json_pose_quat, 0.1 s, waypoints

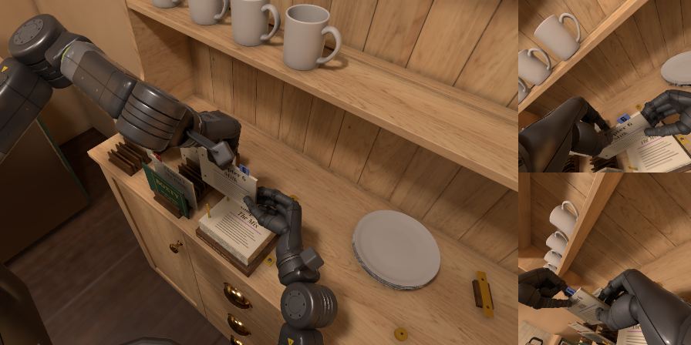R 476 -19 208, -19 98 1, 98 19 -2, 8, tips 15 35 124, 21 57 126, 4 59 125, -13 58 122, -28 61 109. L 464 50 264, 10 3 -100, -97 -23 -10, 0, tips 15 -39 124, 16 -53 126, 6 -45 63, -10 -42 56, -22 -42 51. Base. Camera 219 -300 726, 45 47 -76, 75 -66 3
{"right": {"position": [0.476, -0.019, 0.208], "rotation": [0.554, -0.450, -0.539, -0.447], "gripper": 0.008, "thumb": [0.015, 0.035, 0.124], "index": [0.021, 0.057, 0.126], "middle": [0.004, 0.059, 0.125], "ring": [-0.013, 0.058, 0.122], "little": [-0.028, 0.061, 0.109]}, "left": {"position": [0.464, 0.050, 0.264], "rotation": [0.040, -0.784, 0.619, -0.030], "gripper": 0.000, "thumb": [0.015, -0.039, 0.124], "index": [0.016, -0.053, 0.126], "middle": [0.006, -0.045, 0.063], "ring": [-0.010, -0.042, 0.056], "little": [-0.022, -0.042, 0.051]}, "base": [0.000, 0.000, 0.000]}

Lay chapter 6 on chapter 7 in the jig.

{"right": {"gripper": 0.000, "thumb": [0.015, 0.040, 0.124], "index": [0.021, 0.050, 0.125], "middle": [0.004, 0.054, 0.125], "ring": [-0.013, 0.053, 0.122], "little": [-0.028, 0.056, 0.109]}, "left": {"rotation": [0.039, -0.784, 0.619, -0.032], "thumb": [0.016, -0.054, 0.119], "index": [0.019, -0.038, 0.120], "middle": [0.006, -0.044, 0.064], "ring": [-0.010, -0.041, 0.058]}}
